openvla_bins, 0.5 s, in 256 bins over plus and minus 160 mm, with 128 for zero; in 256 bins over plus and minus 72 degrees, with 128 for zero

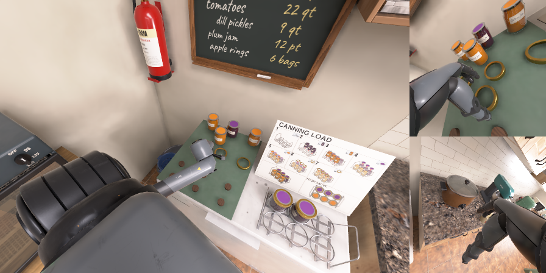R 626 281 149, 2 66 75, 97 -20 15, 96, tips 17 -13 122, 29 106 123, 6 107 125, -18 107 121. L 18 104 814, -1 66 75, -17 74 -66, 84, tips 17 3 123, 28 -97 125, 6 -97 124, -13 -40 66. Base. Camera 740, 0 -66 -75

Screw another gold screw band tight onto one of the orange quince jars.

128 128 128 128 128 128 255 128 128 128 128 128 128 128 128 128 128 128 128 125 142 145 128 128 128 224 128 128 128 128 128 128 128 128 128 128 128 128 128 128 128
